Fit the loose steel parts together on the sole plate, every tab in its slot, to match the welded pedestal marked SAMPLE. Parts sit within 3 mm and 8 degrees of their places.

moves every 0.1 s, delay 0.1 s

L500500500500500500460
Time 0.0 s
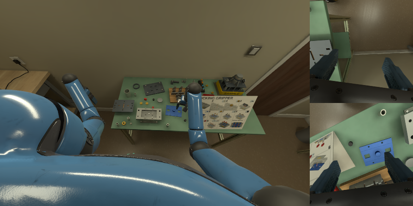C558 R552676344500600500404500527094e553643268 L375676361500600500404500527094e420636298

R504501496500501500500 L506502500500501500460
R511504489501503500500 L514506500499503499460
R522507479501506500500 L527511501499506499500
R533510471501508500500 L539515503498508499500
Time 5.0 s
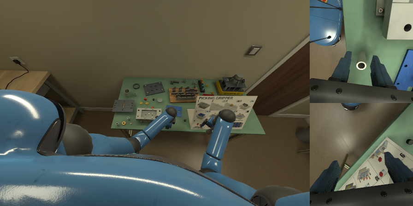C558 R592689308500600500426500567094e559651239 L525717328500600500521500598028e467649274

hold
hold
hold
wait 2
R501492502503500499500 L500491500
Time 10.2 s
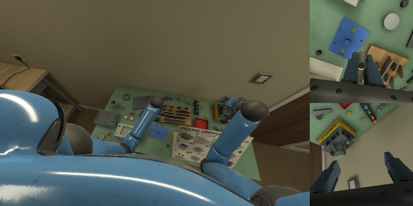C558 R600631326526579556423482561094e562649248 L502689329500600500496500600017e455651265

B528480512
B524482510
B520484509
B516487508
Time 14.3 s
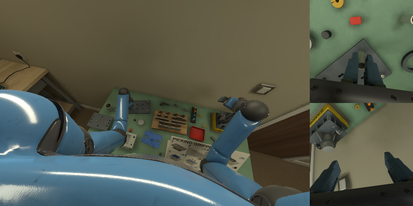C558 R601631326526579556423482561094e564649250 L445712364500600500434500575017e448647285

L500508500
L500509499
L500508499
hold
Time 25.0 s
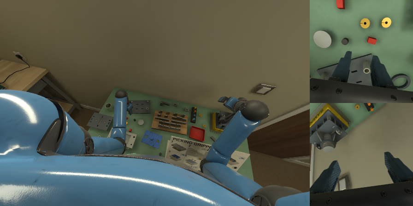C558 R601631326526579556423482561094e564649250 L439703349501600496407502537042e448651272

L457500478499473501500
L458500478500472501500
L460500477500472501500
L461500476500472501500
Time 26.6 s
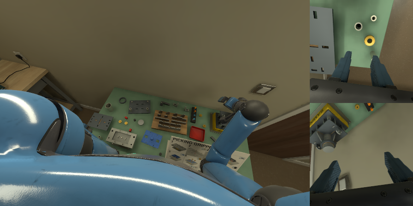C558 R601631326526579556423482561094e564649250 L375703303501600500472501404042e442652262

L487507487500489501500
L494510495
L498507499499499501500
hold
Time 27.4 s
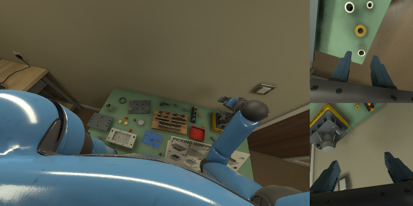C558 R601631326526579556423482561094e564649250 L368706297500600500490500400042e440651262

L501521500
L501524500
L500520500
L500513500
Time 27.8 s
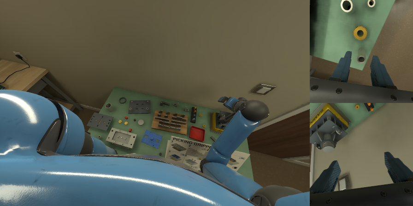C558 R601631326526579556423482561094e564649250 L368715297500600500490500400042e440651262

L500506500
hold
L500500500
L500500500500500500467
hold
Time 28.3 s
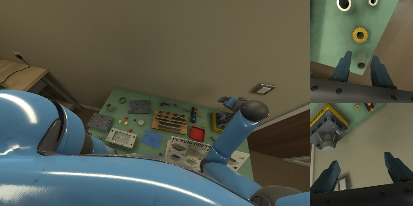C558 R601631326526579556423482561094e564649250 L368719297500600500490500400042e440651262

hold
hold
hold
hold
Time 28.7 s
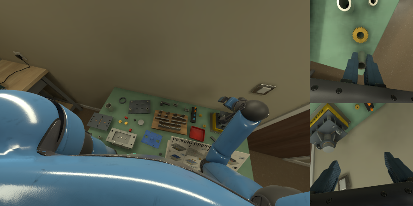C558 R601631326526579556423482561094e564649250 L368719297500600500490500400017e440651262

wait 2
L500490500
L500480500
L500472500
L501469501
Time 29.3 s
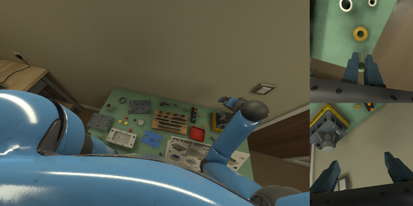C558 R601631326526579556423482561094e564649250 L368715297500600500490500400017e440651261

L503474506500502499500
L507483513500506499500
L513488525500511499500
L519490536499515499500
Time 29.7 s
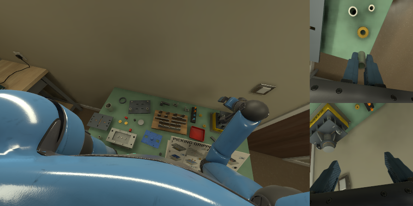C558 R601631326526579556423482561094e564649250 L371703301500600500484500401017e440651263

L523491543499517499500
L525492546500518499500
L526494547500519499500
L527495547501519499500
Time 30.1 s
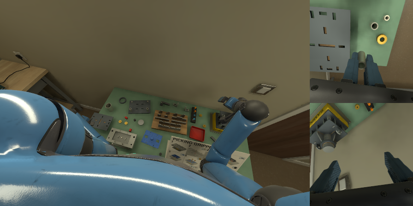C558 R601631326526579556423482561094e564649250 L379700318501600498462499408017e439651266

L527496546501518499500
L528497546501517500500
L530497546501517500500
L532498545501517500500
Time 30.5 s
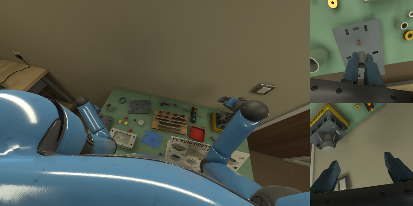C558 R601631326526579556423482561094e564649250 L392698338501600498438499422017e437649275

L533498544501517500500
L535498543501516500500
L536498541502515500500
L538498540502515500500
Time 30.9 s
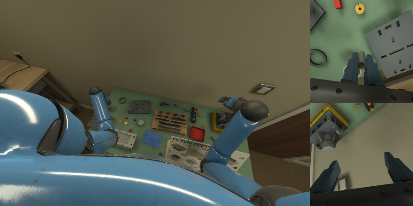C558 R601631326526579556423482561094e564649250 L406697358500600499420499440017e438647285

L540499539501515500500
L542500537501515500500
L543501535501515499500
L543503532500514499500
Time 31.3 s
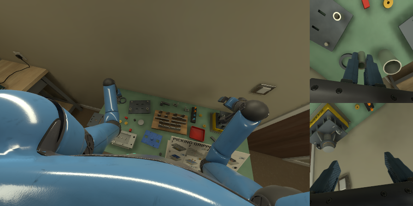C558 R601631326526579556423482561094e564649250 L424697375499600500408499460017e441642297

L541507527500512500500
L536513521500510500500
L522521513501506499500
L509526505501503499500
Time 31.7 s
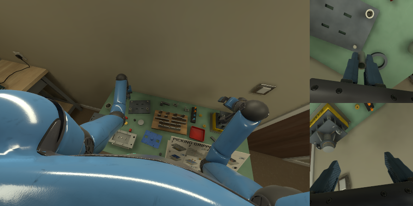C558 R601631326526579556423482561094e564649250 L442701387499600499402499478017e447636308

L502524500
L499517500
L499508500
hold
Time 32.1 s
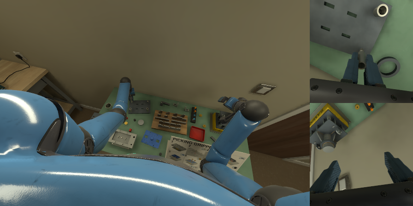C558 R601631326526579556423482561094e564649250 L444711389500600500402500481017e448634310

hold
L500503499
L500507499
L500509500
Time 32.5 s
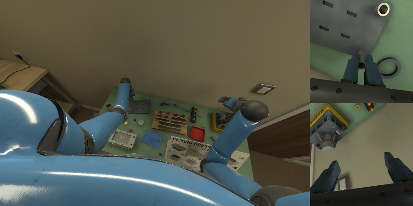C558 R601631326526579556423482561094e564649250 L444712388500600500402500481017e447634311

L500509500
L500508500
L500506500
L500503500
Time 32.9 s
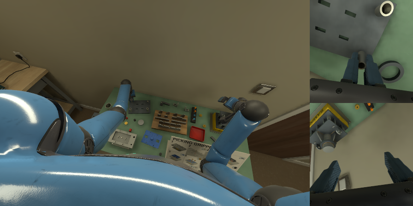C558 R601631326526579556423482561094e564649250 L444716388500600500402500481017e448633312

hold
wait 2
L500502499500500500511
hold
hold
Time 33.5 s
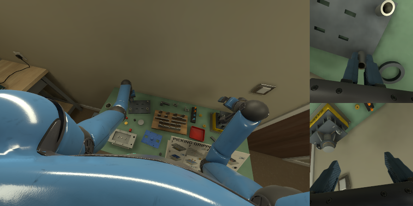C558 R601631326526579556423482561094e564649250 L444717389500600500402500481017e447633313

hold
hold
hold
hold
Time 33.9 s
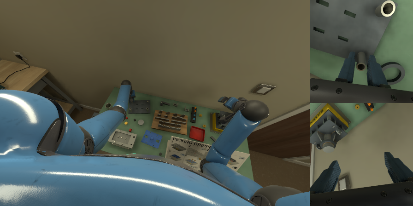C558 R601631326526579556423482561094e564649250 L444717388500600500402500481028e447633312

L500499500
hold
hold
hold
L500490500
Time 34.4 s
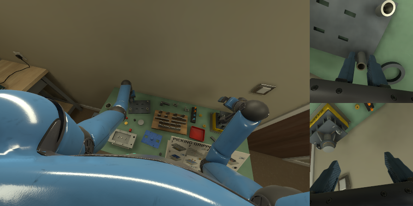C558 R601631326526579556423482561094e564649250 L444717389500600500402500481028e447633312

L499480499500500500514
L495475494499499500500
L489475486499497500500
L478481474499493500500
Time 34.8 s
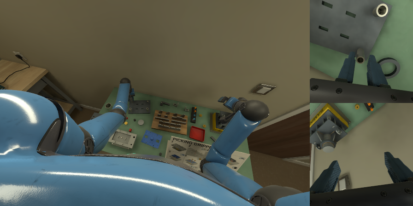C558 R601631326526579556423482561094e564649250 L443710387500600500402500480029e447635309

L468490462499490500500
L464496455499489500500
L464499452499488500500
L465501451500487500500
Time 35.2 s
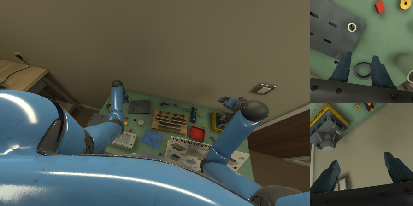C558 R601631326526579556423482561094e564649250 L431704373500600499405500467042e444644294

L466502452500487500500
L467502451500486501500
L468502451500485501500
L469501451500484501500
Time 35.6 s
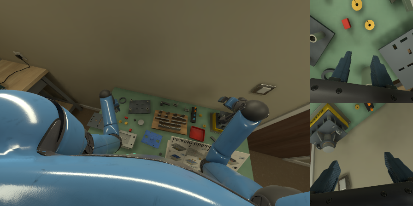C558 R601631326526579556423482561094e564649250 L416704352500600500414501449042e443650276

L471500450500484501500
L472499449500483500500
L473499450499482500500
L476498451499482501500
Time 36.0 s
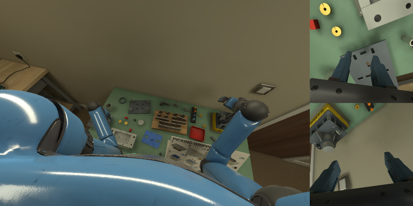C558 R601631326526579556423482561094e564649250 L403704330500600501429501430042e446652262

L478498453499482501500
L482499458499484500500
L486501467499487500500
L492506480499492500500
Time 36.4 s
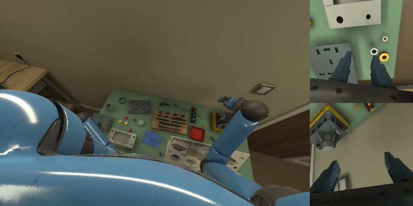C558 R601631326526579556423482561094e564649250 L393703308500600501452501412042e453652254

L496509491
L499507497500499500500
L500503499
hold
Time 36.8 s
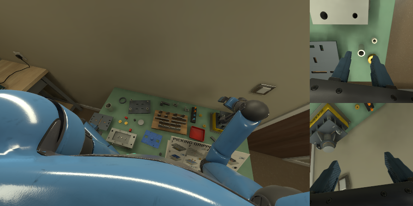C558 R601631326526579556423482561094e564649250 L392706304500600501457501410042e454652254

hold
L500507500
L499516500
L499522500499500501500
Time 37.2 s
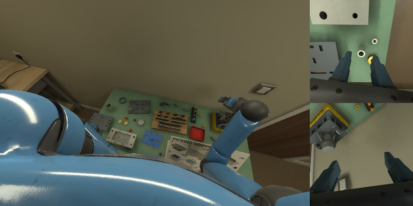C558 R601631326526579556423482561094e564649250 L392709304500600500457500410042e453652254

L500524500
L500520500
L500513500
L500506500
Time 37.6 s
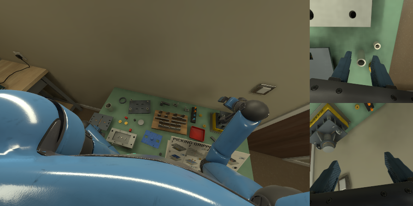C558 R601631326526579556423482561094e564649250 L392718304500600499457499410042e453652254

hold
hold
L500500500500500500467
hold
hold
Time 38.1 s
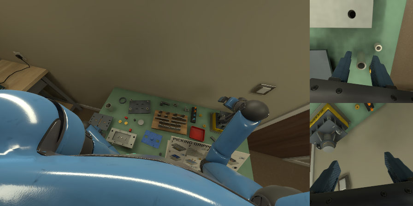C558 R601631326526579556423482561094e564649250 L392719304499600499457499410042e453652254

hold
hold
hold
hold
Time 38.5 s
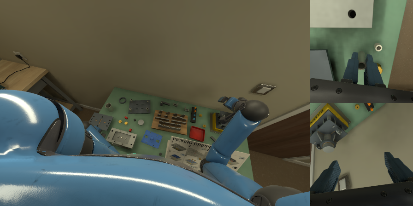C558 R601631326526579556423482561094e564649250 L392719304499600499457499410017e453652254

hold
L500490500
L500479500
L500471499
L501468501
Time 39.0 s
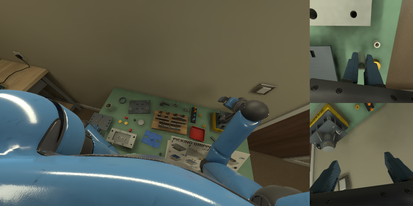C558 R601631326526579556423482561094e564649250 L392713304499600500457499410017e454652254

L505472509500503499500
L511480519500507499500
L518486531499511499500
L523489541499514499500
